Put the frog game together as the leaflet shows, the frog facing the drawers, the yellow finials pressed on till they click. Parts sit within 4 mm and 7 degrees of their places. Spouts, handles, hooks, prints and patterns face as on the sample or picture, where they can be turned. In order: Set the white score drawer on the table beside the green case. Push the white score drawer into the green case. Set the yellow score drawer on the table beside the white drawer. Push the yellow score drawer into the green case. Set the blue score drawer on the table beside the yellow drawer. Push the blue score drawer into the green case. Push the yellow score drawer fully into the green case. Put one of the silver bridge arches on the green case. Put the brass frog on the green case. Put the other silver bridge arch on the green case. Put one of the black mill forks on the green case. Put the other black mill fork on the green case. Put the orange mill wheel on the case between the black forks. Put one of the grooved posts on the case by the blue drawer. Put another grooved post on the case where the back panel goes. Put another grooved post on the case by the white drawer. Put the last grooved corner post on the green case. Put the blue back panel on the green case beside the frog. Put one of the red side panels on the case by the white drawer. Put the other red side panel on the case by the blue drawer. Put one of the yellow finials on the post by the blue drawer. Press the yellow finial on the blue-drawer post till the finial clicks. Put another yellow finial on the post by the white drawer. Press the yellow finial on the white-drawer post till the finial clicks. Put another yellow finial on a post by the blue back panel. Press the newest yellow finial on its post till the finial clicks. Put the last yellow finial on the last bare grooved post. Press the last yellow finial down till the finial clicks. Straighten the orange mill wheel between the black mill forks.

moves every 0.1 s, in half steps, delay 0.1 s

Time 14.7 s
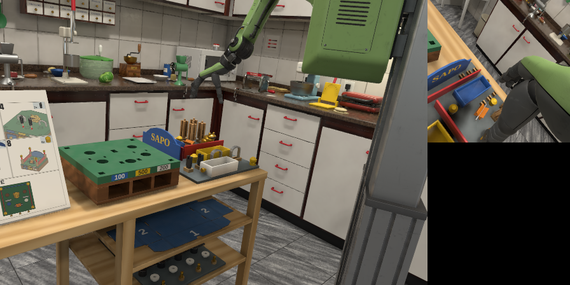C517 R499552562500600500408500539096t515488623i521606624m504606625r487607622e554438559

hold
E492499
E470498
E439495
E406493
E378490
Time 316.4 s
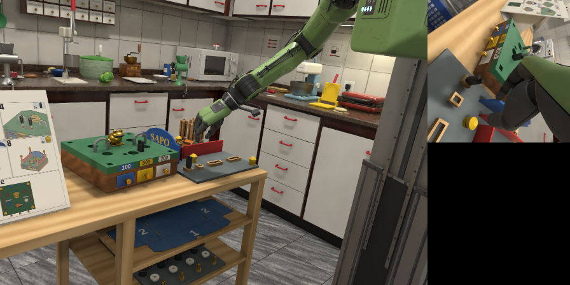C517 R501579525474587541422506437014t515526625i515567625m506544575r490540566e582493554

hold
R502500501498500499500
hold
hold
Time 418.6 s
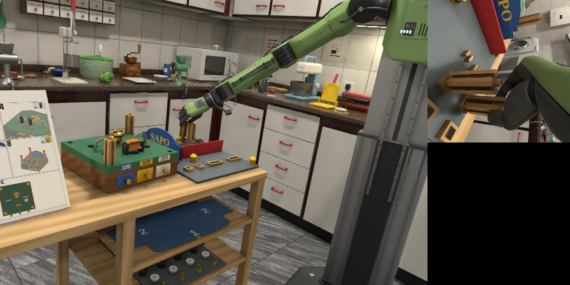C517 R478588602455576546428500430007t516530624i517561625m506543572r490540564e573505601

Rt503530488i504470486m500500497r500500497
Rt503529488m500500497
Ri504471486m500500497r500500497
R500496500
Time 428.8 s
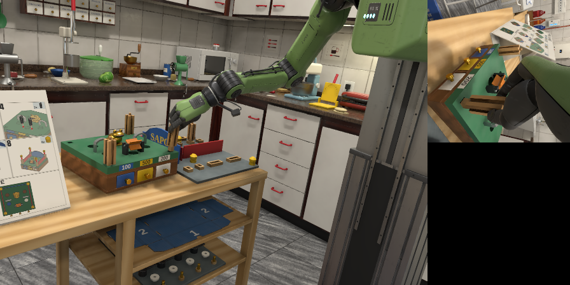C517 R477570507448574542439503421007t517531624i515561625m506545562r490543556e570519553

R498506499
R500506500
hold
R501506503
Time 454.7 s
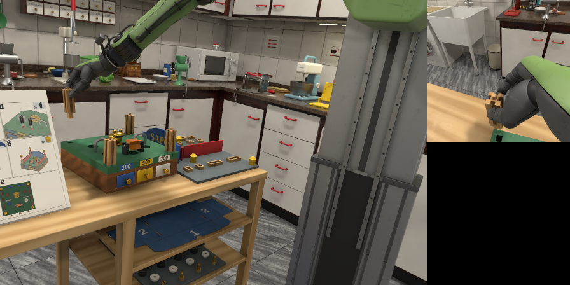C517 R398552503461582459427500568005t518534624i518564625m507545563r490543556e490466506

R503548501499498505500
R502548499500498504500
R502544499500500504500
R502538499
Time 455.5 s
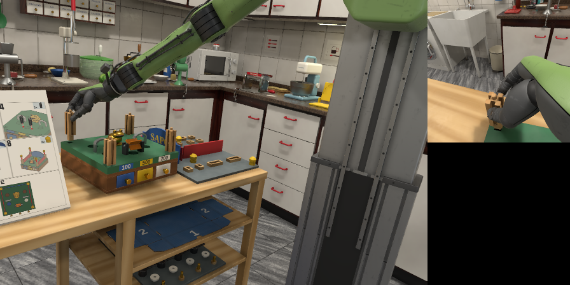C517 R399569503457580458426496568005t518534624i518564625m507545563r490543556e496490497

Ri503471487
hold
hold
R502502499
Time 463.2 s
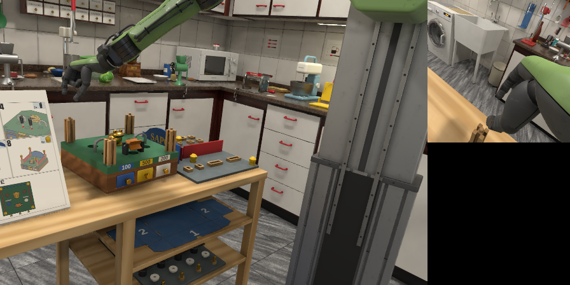C517 R397551504468594484412477541020t515523624i515571625m507544574r490540566e491466506

R502488492521486497500
R504490491519488496500
R504492491515490498500
R501496495508494498500
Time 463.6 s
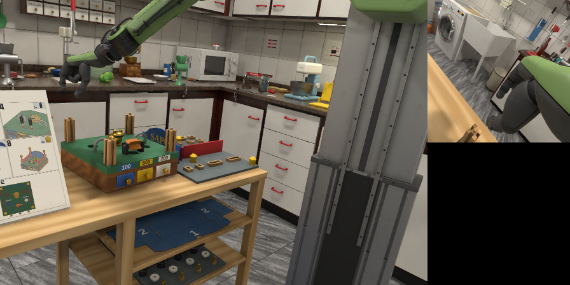C517 R397548503472596496407474527020t515523624i515571625m507544574r490540566e488460505

hold
R501500502500500500500
hold
Ri500501500
Rt515505501i500509501m499499504r500500501
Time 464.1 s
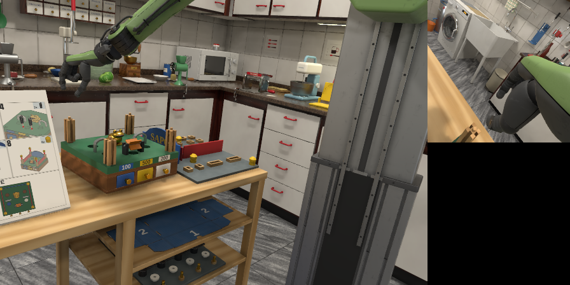C517 R398547502473596499407474524020t515523624i515571625m507544574r490540566e488459505

Rt540525493i501532497m498509530r500500518
Rt550546477i504556484m496551551r497523546
Rt535560461i510557474m497596531r493574547
Rt501560455i509535478m500594498r493600512
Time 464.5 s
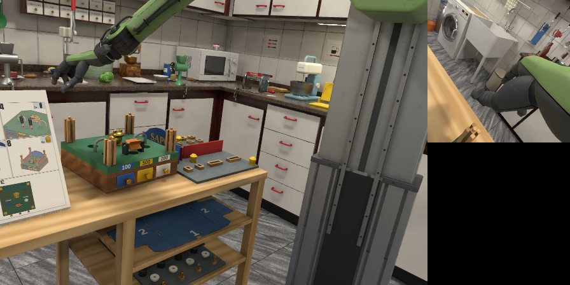C517 R398547502473596499407474524024t563554612i517616618m503571621r488549602e488459505

Ri507516486r496578485
Rt490516487i503504497r500527487
Rt497500501i498490510m500501500r500503498
Rt499486510i491460526m499458519r501479512
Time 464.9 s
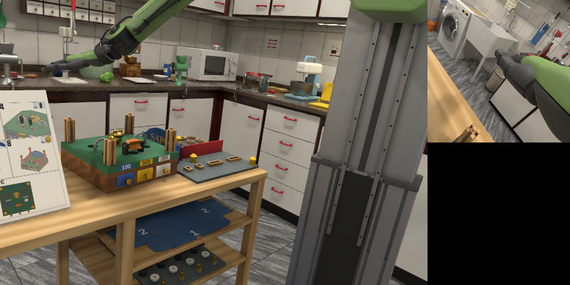C517 R398547502473596499407474524027t559602574i526641600m504648607r483638604e488459505

Rt490472514i491430526m500411503r504431510
Rt477460508i495424513m502406465r506408475
Rt469457496i499449501m503443453r506430450
Rt477470493i501476496r503473454
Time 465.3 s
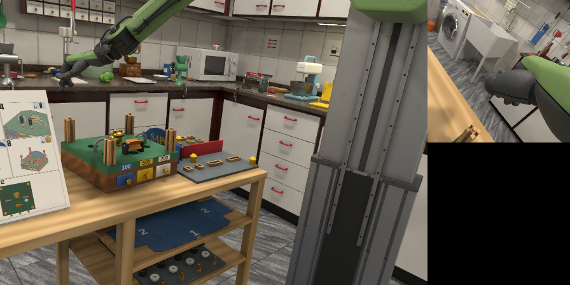C517 R398548502473596499407474524000t541569588i516564628m505550597r488551600e488459505

Ri500494499
Ri500498500m500499494r500500494
Rt496497498i501496499m500500495
R502508499i501496499e500508500
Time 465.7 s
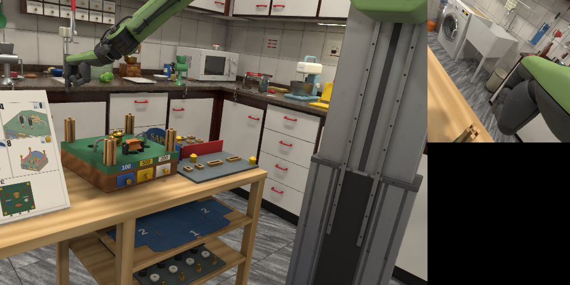C517 R398547502473596499407474524000t524546582i516552626m506543576r490540567e488459505

R502524499t498498499e500526500
R500542500e505548501
R498552501e508560502
R497552499e505558501
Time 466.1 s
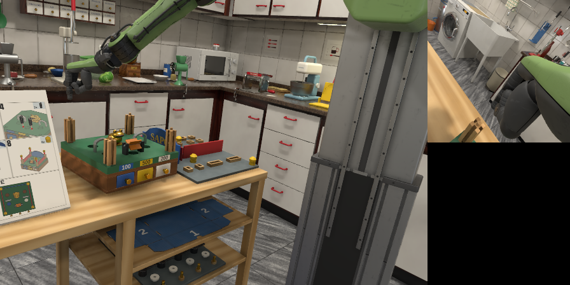C517 R398554502472596499407473524000t521544580i517548625m506543574r490540566e489464505

R499546498e502548499
R500538500e495534499
R499524498e489516497
hold
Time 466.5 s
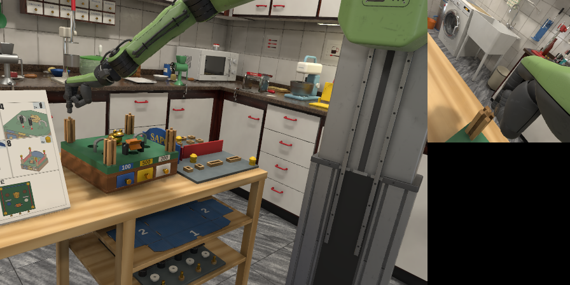C517 R398564502472596499407474524000t521544580i517548625m506543574r490540566e489475505

hold
hold
R503500501
hold
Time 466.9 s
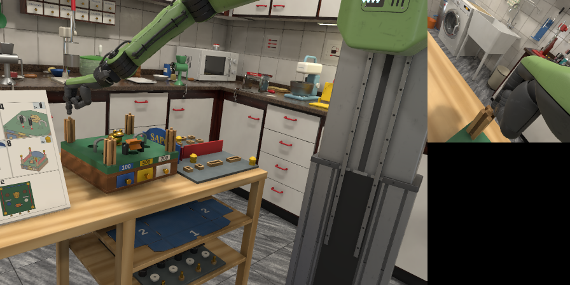C517 R398564502473596499407474524000t521544580i517548625m506543574r490540566e488475505

hold
R500504500500498500500
R500508500500496500500
R501510502500496500500
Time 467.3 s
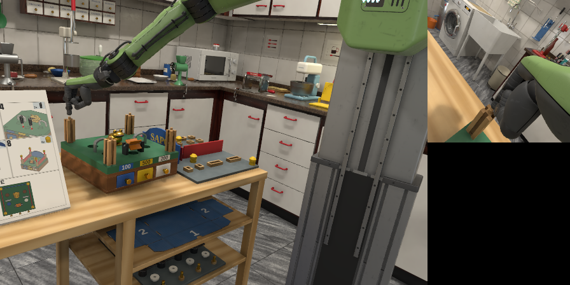C517 R398565502473596499406474523000t521544580i517548625m506543574r490540566e488476505

R501508502500496500500
R501510502
R501514502500496500500
R500520504500490500500
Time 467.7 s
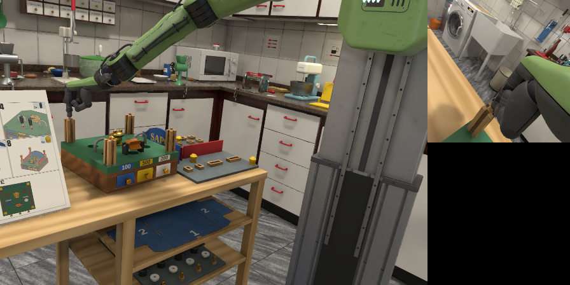C517 R398566502472596498406473521000t521544580i518548624m506543574r490540566e490480505

R500528504499486498500
Ri499501500
hold
R501518502
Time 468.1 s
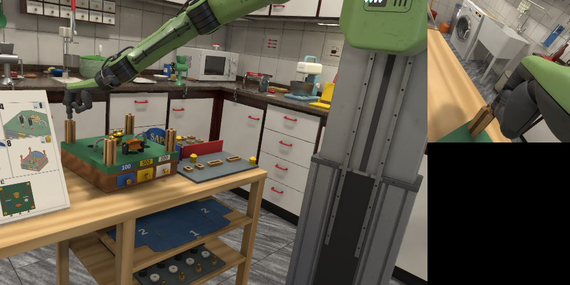C517 R397568503473596496405473514000t521544580i517546624m506543574r490540566e491484505

Ri499503501
hold
R504516502i499504501
R503510501501506497500
R503504501502510499500i499504502
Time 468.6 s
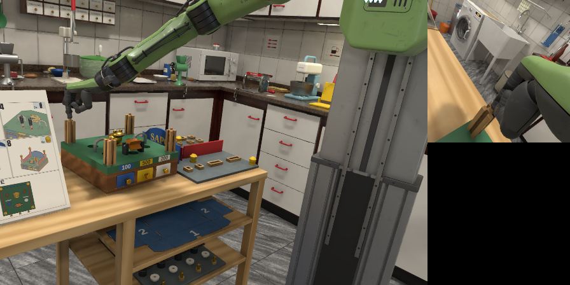C517 R397568503473596496405473514000t521544580i517547624m506543574r490540566e491484505

R502498499500510500500i499502501
R503492498500510500500i498506502
R503482501500510500500i499503501
R502478499500510500500i500499500
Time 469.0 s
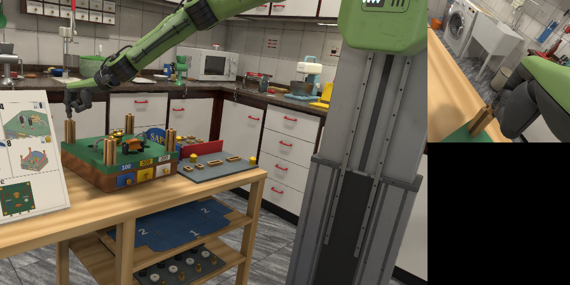C517 R398567503473596499406473521000t521544580i517550625m506543574r490540566e490480505

R501484497
Ri500497499
hold
Ri500499500
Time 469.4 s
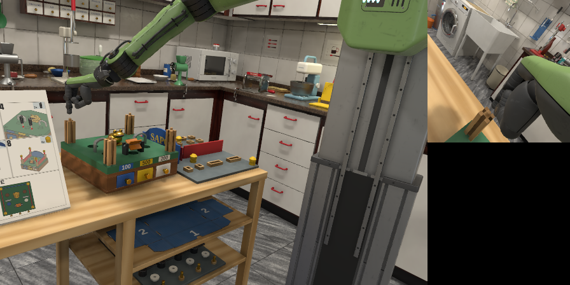C517 R398564503472596500407473525000t521544580i517549625m506543574r490540566e488475505

Ri500501500
R502500499t500500511i499512503m500500507
Rt498488533i499530504m499508527
Rt495462543i501546503m499535546
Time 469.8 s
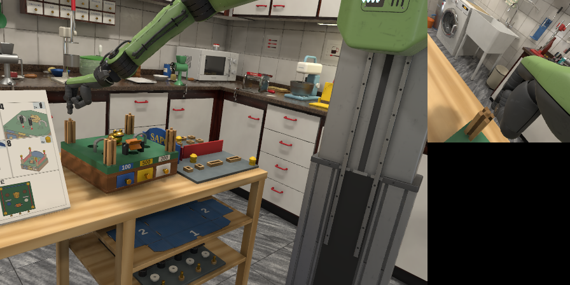C517 R398564503472596500407473525000t521544583i517549625m506543576r490540566e488475505

Rt495450530i506545498m500558541
Rt497457510m501553521
Rt499477499i504516496m501528503
Rt499490498i503506498m501511499
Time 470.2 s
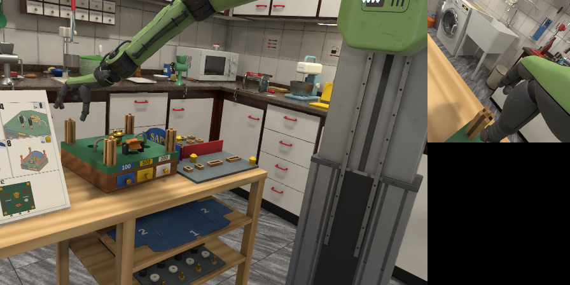C517 R398564503473596500407473525085t516497625i521600626m505595626r490540566e488475505

hold
Ri501501500
R500496500t500507501i500491501m500493500
R498488501501502497500t500512501i500485501m500488500
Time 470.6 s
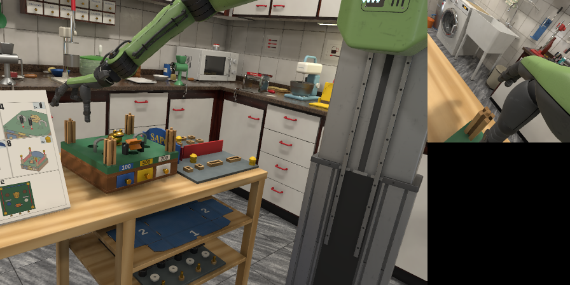C517 R398564503473596500407473525096t515488623i524606624m506606625r490540566e488475505

R499480498t500512501i500487500m500488500e474456483
R499478491502506499500t500512500i500489500m500488500e470452474
R498480480501510502500t500512500i500488500m500488500e465454465
R495482456496512509500t500513500i500487500m500488500
